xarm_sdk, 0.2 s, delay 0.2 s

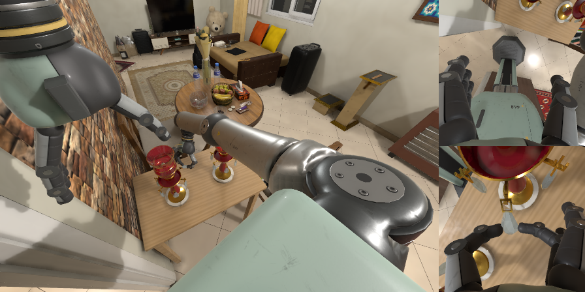R 616 -220 152, -29 42 -86, 91 40 -11, 21, tips 0 -22 129, 23 82 143, 0 16 131, -23 82 143. L 335 -28 671, 0 0 -100, 0 -100 0, 126, tips 0 76 145, 23 -74 147, 0 -74 147, -23 -74 147. Base. Camera 117 -51 861, 52 -42 -74, -63 -78 0
right.set_servo_cartesian([616.2, -219.7, 151.7, -172.4, -30.2, 110.0])
right.set_gripper_position(143)
right.move_thumb(0.0, -22.5, 129.0)
right.move_index(23.0, 82.4, 142.6)
right.move_middle(0.0, 16.4, 130.8)
right.move_ring(-23.0, 82.4, 142.8)
left.set_servo_cartesian([335.5, -27.7, 670.8, -179.9, 0.2, 0.0])
left.set_gripper_position(850)
left.move_thumb(0.0, 75.7, 144.9)
left.move_index(23.0, -74.0, 146.6)
left.move_middle(0.0, -74.0, 146.6)
left.move_ring(-23.0, -74.0, 146.6)
base.move(0.0, 0.0, 0.0)

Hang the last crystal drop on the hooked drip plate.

right.set_servo_cartesian([616.2, -218.8, 150.3, -172.5, -30.2, 110.0])
right.set_gripper_position(35)
right.move_thumb(0.0, -18.9, 127.5)
right.move_index(23.0, 83.2, 142.5)
right.move_middle(0.0, 12.5, 128.7)
right.move_ring(-23.0, 82.1, 142.8)
left.set_servo_cartesian([335.8, -27.9, 670.9, -179.8, 0.2, 0.0])
base.move(-0.1, 0.0, 0.0)
